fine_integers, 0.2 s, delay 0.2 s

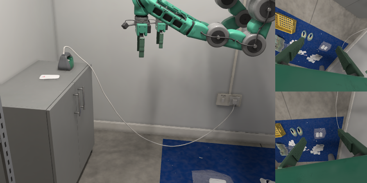R 368 -302 228, 0 0 -100, 0 -100 0, 104. L 531 139 299, 0 0 -100, 0 -100 0, 104. Base. Camera 663 1500 668, -8 -92 -39, -100 8 3
36757,-30245,22848,31408,-1,-27,10400,53121,13938,29905,31405,-3,8,10400,0,0,0

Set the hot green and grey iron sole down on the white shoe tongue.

36794,-30250,22880,31415,-5,4,10400,53163,13940,29918,31418,-4,-2,10400,2758,-3241,2117
